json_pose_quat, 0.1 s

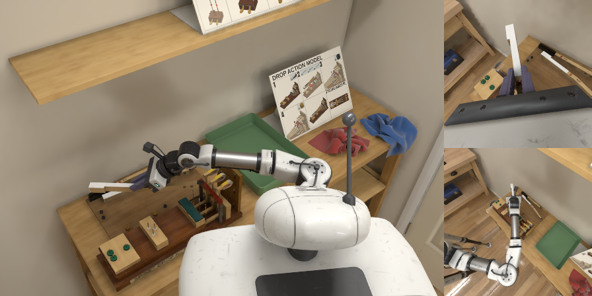R 689 356 1084, 11 78 -62, 99 -15 0, 15. Base. Camera -241 192 2093, 73 -9 -68, -11 -99 1
{"arm": {"position": [0.689, 0.356, 1.084], "rotation": [0.287, -0.682, -0.586, -0.331], "gripper": 0.015}, "base": [0.000, 0.000, 0.000]}

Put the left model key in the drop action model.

{"arm": {"position": [0.669, 0.354, 1.082], "rotation": [0.314, -0.628, -0.643, -0.305], "gripper": 0.000}}
